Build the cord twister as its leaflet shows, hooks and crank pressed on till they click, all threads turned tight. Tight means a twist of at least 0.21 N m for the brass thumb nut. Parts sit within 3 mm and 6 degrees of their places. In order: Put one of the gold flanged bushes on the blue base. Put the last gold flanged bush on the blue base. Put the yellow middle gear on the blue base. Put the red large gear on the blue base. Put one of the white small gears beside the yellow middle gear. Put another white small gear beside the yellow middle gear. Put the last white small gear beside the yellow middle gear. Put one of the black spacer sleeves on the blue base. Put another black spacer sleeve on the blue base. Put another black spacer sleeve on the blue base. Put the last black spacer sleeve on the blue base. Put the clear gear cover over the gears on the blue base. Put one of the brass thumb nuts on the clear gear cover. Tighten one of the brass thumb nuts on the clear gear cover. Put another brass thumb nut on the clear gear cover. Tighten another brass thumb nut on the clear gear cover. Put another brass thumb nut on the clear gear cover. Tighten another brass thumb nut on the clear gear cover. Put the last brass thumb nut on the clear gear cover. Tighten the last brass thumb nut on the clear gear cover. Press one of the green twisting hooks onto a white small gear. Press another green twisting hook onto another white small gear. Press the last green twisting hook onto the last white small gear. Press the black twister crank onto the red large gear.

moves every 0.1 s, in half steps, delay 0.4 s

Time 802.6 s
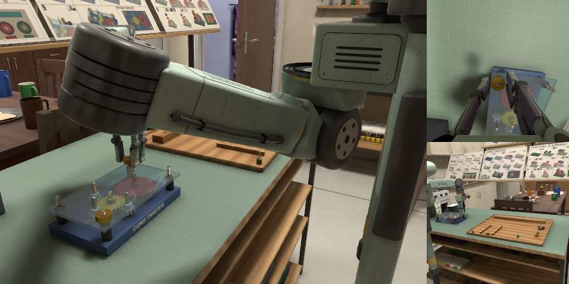C521 R451577424500600501599500486034e474518336

R498500499500388500500e497512498
R501500498500388500500e500500500
R502500501501388498500e500500500
R500500500501390498500e500498503
R500500500498390499500e502494501
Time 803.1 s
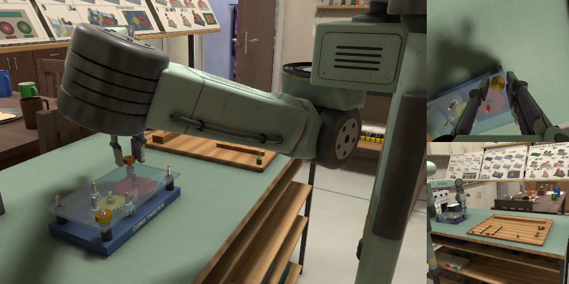C521 R451577424500600501554499584034e474518336

R501500498498390499500e500500500
R502500501500386500500e500500500
R500500500500388500500e498506499
R500500500500388500500
R500500500501390498500e510474503
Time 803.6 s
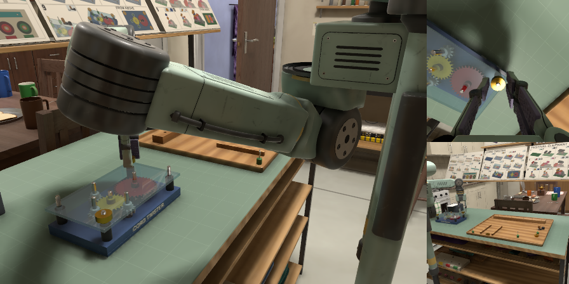C521 R451577424500600500466500594034e474517336

R500500500500394497500
R500500500501434498500
R500500500500476500500
hold
hold
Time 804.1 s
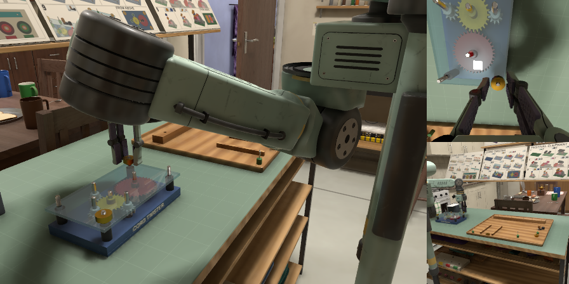C521 R451577424500600501401500514034e475513336

R500500500500500500489
hold
hold
hold
R500500500500508500500
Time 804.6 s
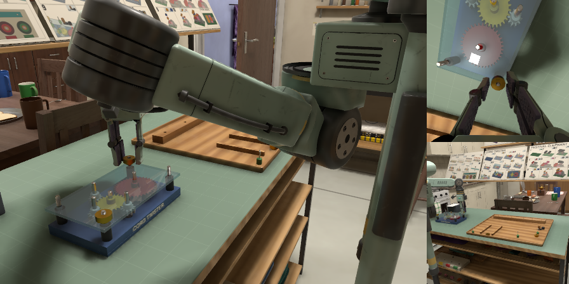C521 R451577424500600501401500510033e476511336

R500500500500546500500
R500500500500588500500
R500500500502608501500
R500500500502610501500
R500500500502612501500e484546498
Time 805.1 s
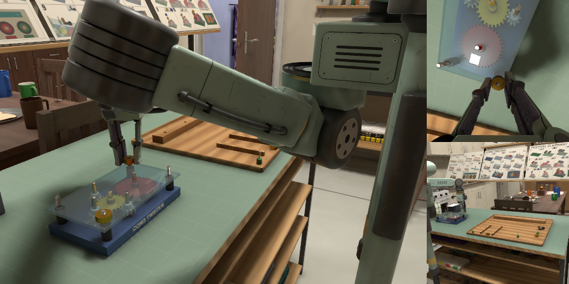C521 R452577424500600501403500523026e475513336

R500500500502612501500
R500500500502612501500
R499500502502610501500
R499500502502610501500
R499500502502612501500e494520501
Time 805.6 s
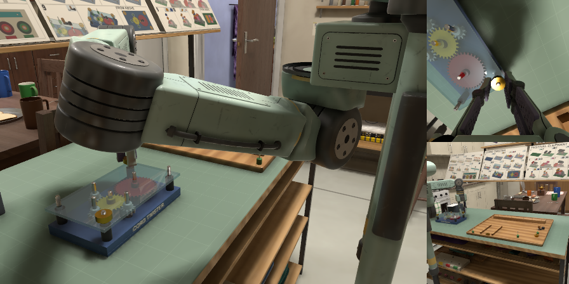C521 R451577424500600501469499595026e471524335

R499500502502612501500e499504502
R499500502502612501500
R499500502502612501500e501498498
R500500503502610501500e500494503
R500500503500612503500
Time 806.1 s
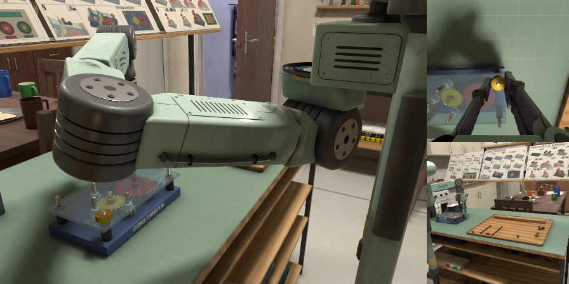C521 R451577424500600501565499576026e469530336

R500500503500612500500e499498502
R502500501500610500500
R502500501502612501500e500504500
R502500501502614501500e503492500
R502500501500612500500
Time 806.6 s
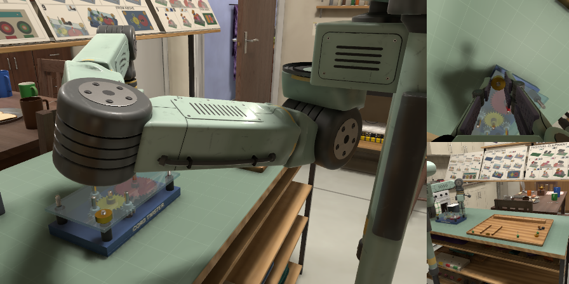C521 R451577424500600501599500484026e469531336

R502500501500610500500e500498500
R502500501500612500500e502492501
R502500501502612501500
R503500500502614501500e500504500
R503500500500610500500e501496498
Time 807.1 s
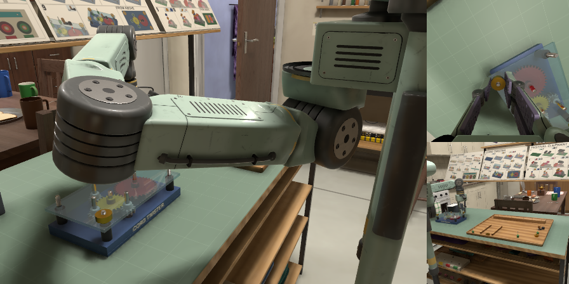C521 R451577424500600501538500407026e469531336

R503500500500612500500
R501500498500610500500
R501500498500604500510
R500500500500566500508
R500500500500524500500
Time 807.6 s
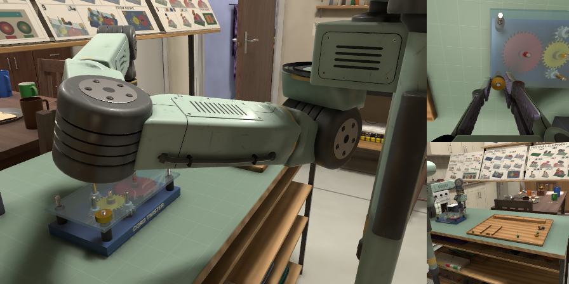C521 R451577424500600501440501420026e469532336

hold
R500500500500492500500
R500500500500452500500
R500500500500412500500
R500500500500394500500e512462494
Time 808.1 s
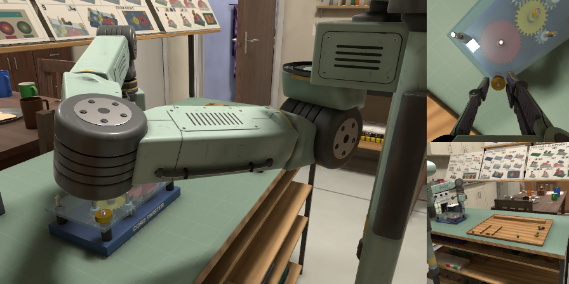C521 R452577424501600501409501459034e467536337

R500500500500388500500
R500500500500388500500
R500498500501388498500
R500500500501386498500
R498500499500388500500
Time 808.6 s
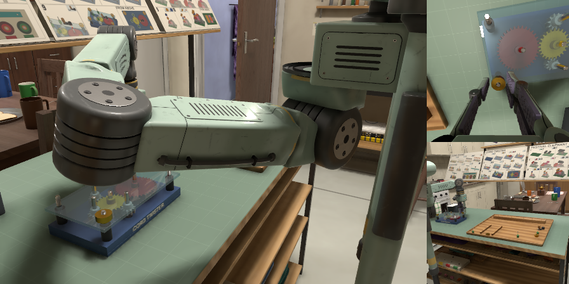C521 R452577424500600500460500408034e470529336

R500500500498390499500
R500500500501390498500
R499498502501388498500e504490498
R498498499500388500500e500500500
R498500499500390500500e497508500
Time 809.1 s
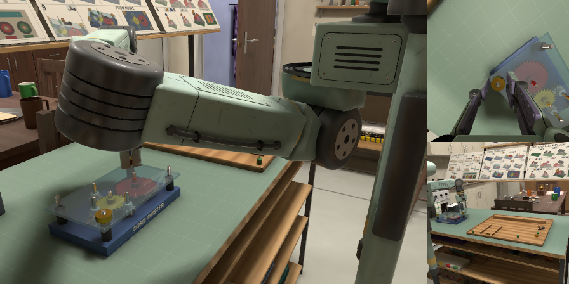C521 R451577424500600500558500419034e473519336

R500502500500390500500
R500500500501390498500e500502500
R501500498498388499500e500500500
R500500500498390499500e499500502
R500500500500388500500e500500500
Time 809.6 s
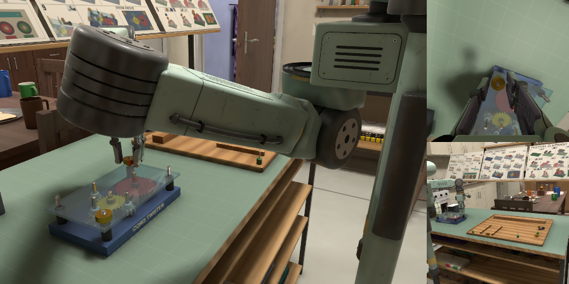C521 R451577424500600501600500508034e474517336

R500500500500388500500e498508496
R501500498500388500500e500504497
R500500500501388498500e504494498
R500500500501388498500e502498501
R500500500498388499500e500500500
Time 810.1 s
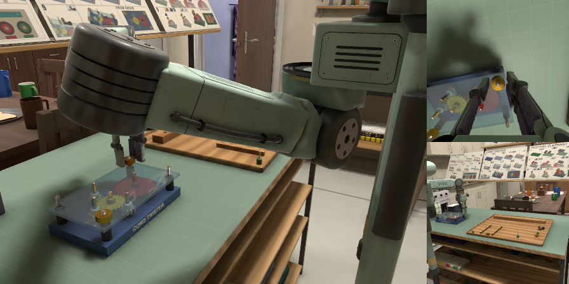C521 R451577424500600501545499589034e474518336

R500500500498390499500e497506500
R500500500500388500500e502494501
R500500500500388500500e498502499
R503500500500390497500e502496501
R502500501501398498500
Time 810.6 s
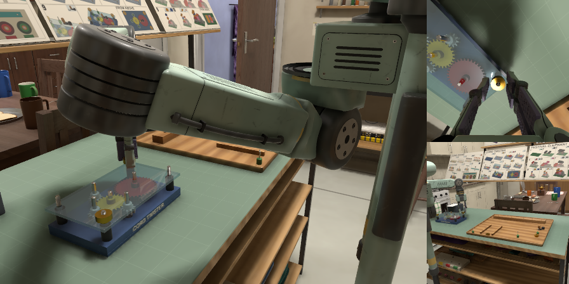C521 R451577424500600501446500584034e474518336

R500500500500436500500
R500500500500474500500
R500500500
hold
R500500500500502500488
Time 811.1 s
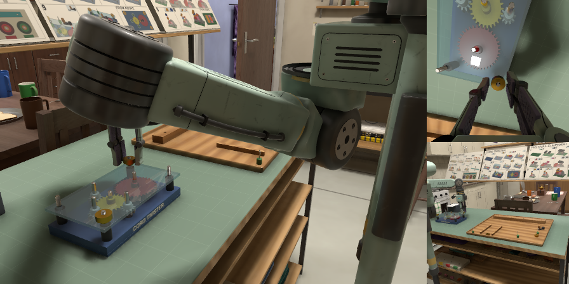C521 R452577424500600501401500511034e475514336

R500500500
hold
hold
hold
hold
R501500498500506500500
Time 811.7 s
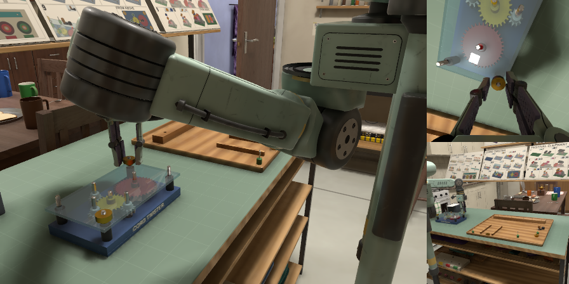C521 R451577424500600501400500510026e475514336

R501500498500544500500e490524497
R501500498500588500500
R501500498500610500500
R501500498499612502500
R500500500499612502500
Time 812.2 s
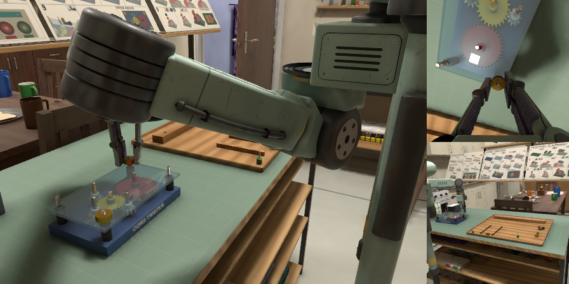C521 R451577424500600501402500522026e474516336

R500500500500614500500e485544503
R500500500500612500500
R498500499502612501500
R500500500502612501500e497516498
R500500500500612500500e500498500
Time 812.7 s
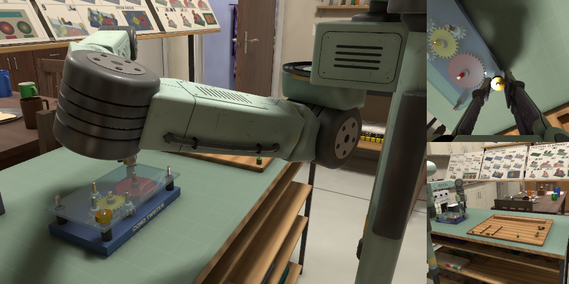C521 R451577424500600500467500594026e471526336

R500500500500610500500
R500500500500610500500e501498498
R500500500500612500500e501496498
R500500500500610500500e498504503
R500500500500612500500e501496498
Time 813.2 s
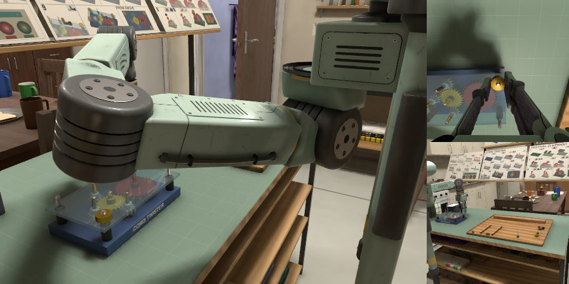C521 R451577424500600501565499576026e469531336

R502500501502610501500
R502500501502610501500e497512500
R502500501500614500500e500492503
R502500501500612500500
R502500501502612501500e501500498
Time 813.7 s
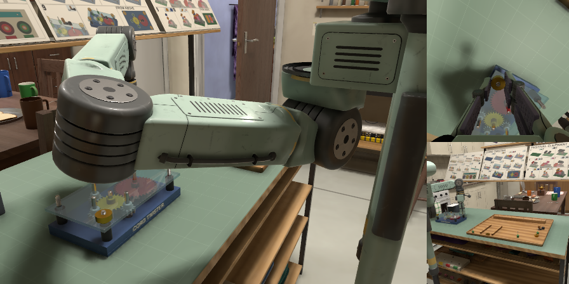C521 R451577424500600501599500485026e469531336

R502500501502612501500e502498497
R503500500502610501500
R503500500500614500500e502494497
R503500500500614500500
R503500500500614500500e496512502
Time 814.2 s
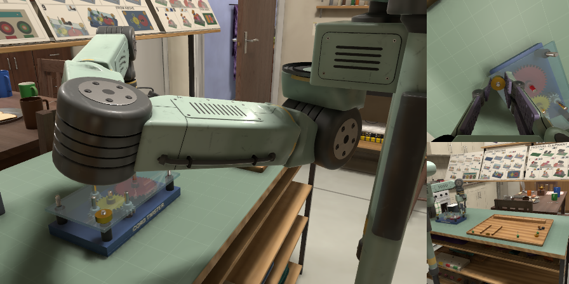C521 R451577424500600501538501407026e469531336

R503500500500610500500e501496498
R503500500500612500500e502492501
R501500498499604502510
R501500498500566500508
R501500498500526500500
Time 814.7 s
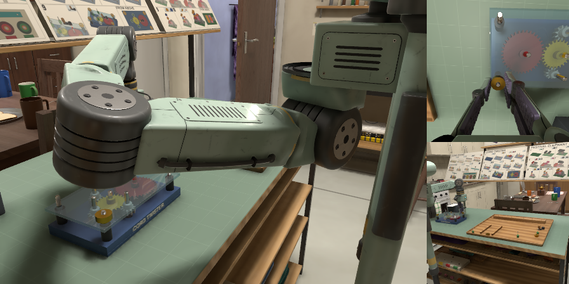C521 R451577424500600501439501421026e469531336

hold
R500500500500492500500
R499500502500456500500
R499500502500416500500
R500500500500396500500
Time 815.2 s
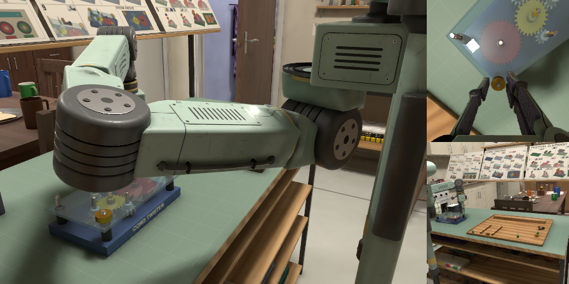C521 R452577424500600501409500459034e469533336

R500500500500394500500
R500500500501396498500e513460500
R500500500501394498500
R500498500500394500500
R500500500500394500500
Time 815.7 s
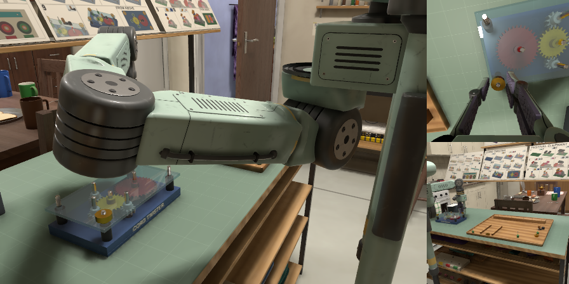C521 R452577424500600501457500410034e470527336

R497500500501394498500e507484500
R498500499501392498500e501500498
R500500500501394498500e502496501
R500500500498394499500e497504500
R500500500498394499500
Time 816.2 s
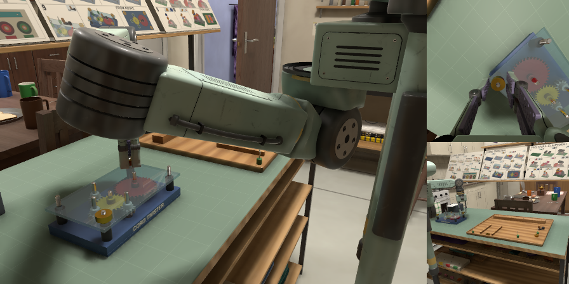C521 R451577424500600501550501414034e474518336

R500500500500392500500e498506499
R500498500500394500500
R500500500500394500500e498504499
R498500499500394500500e498506499
R500500500501396498500e503496500
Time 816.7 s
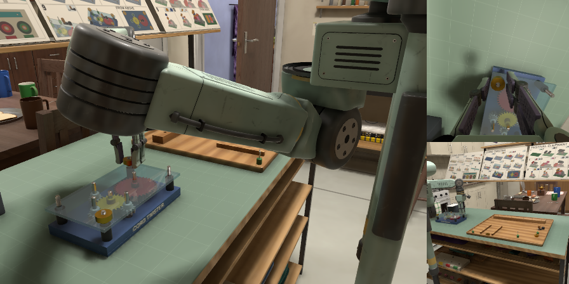C521 R451577424500600500600500494034e473518336

R501500498501394498500e501502498
R501500498498394499500
R500500500498396499500e497504500
R500500500500396500500e500502500
R500500500500394500500e498506499
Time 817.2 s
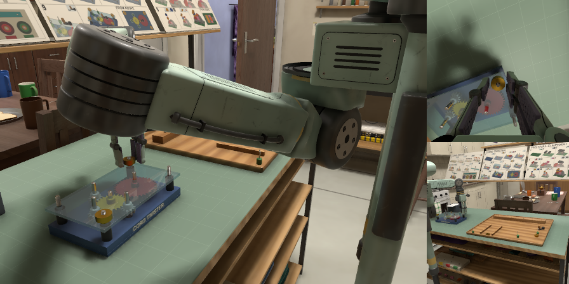C521 R451577424500600501560499580034e474518335

R501500498498398499500e498502499
R500500500500438500500
R500502500500476500500
hold
hold
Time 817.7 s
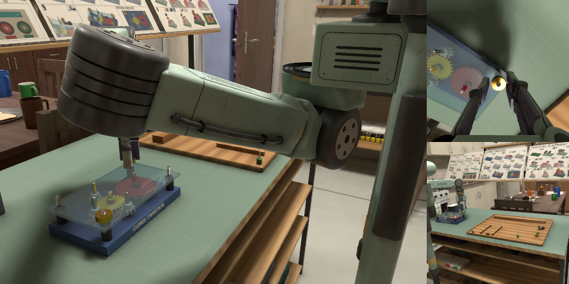C521 R451577423500600501463500593034e474518335

R500498500500502500481
hold
R500500500
hold
hold
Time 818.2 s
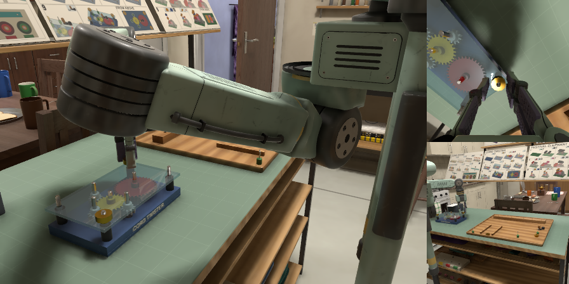C521 R451577423500600501459500591034e474518335

hold
R500500500500506500500
R500502500500542500500
R500502500500582500500
R500502500500602500500
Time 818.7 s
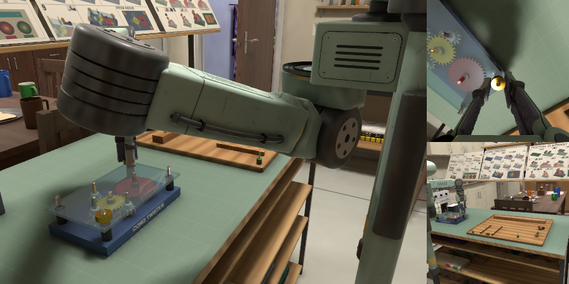C521 R451577424500600501460499592025e474518335

R500502500500604500500
R500502500502604501500e487544500
R500502500502606501500
R500502500500606500500
R500502500500606500500e496512502
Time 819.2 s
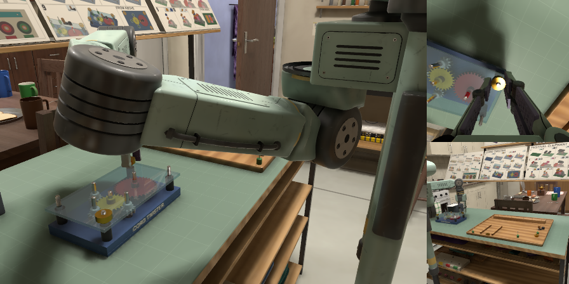C521 R451577424500600500526500596025e471524335

R502502501500604500500e500498500
R502502501500606500500
R502502501500606500500e499502502
R502502501502600501500e504492498
R502502501502578501500
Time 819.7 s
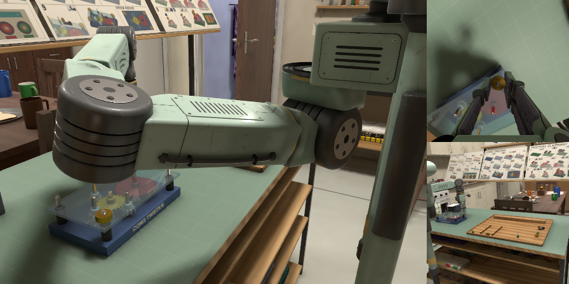C521 R451577424500600501594500533025e469530336

R502500501500554500500
R502500501500542500500
R503500500500540500500
R503500500500540500500e500500500
R503500500500540500500e507476498
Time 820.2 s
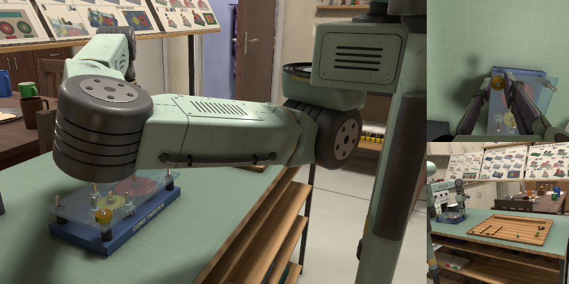C521 R451577424500600501588500453025e469531336

R503500500502540501500
R503500500502540501500
R503500500500540500500
R503500500500540500500
R503500500500540500500
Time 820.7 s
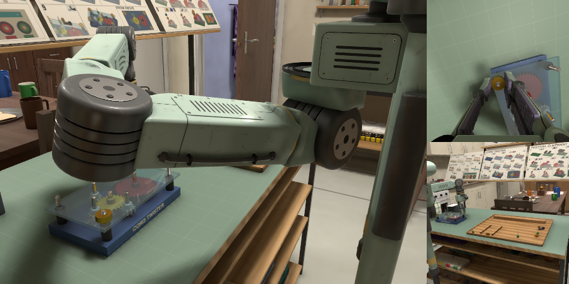C521 R451577424500600501568500427025e469530336

R501500498500540500500
R501500498500540500500e502496497
R501500498500538500500e508474496
R501500498500530500500
R501500498500520500500
